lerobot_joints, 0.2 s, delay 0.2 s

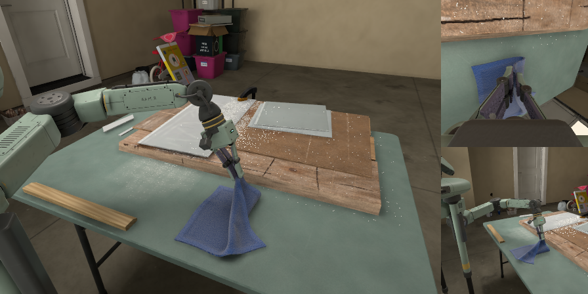R joints 15 99 86 87 -114 -71 -54, 433 -563 83, -34 -33 -88, -64 -61 47, 4. Torso joints 493. Camera -176 -326 531, 83 -26 -49, -30 -95 -1
{"j1.pos": 14.9, "j2.pos": 98.7, "j3.pos": 86.1, "j4.pos": 87.1, "j5.pos": -114.4, "j6.pos": -71.0, "j7.pos": -53.9, "grip.pos": 3, "t1.pos": 492.6}

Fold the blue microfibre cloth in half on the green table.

{"j1.pos": 4.8, "j2.pos": 88.2, "j3.pos": 85.7, "j4.pos": 91.4, "j5.pos": -115.3, "j6.pos": -64.9, "j7.pos": -44.5, "grip.pos": 0, "t1.pos": 492.9}
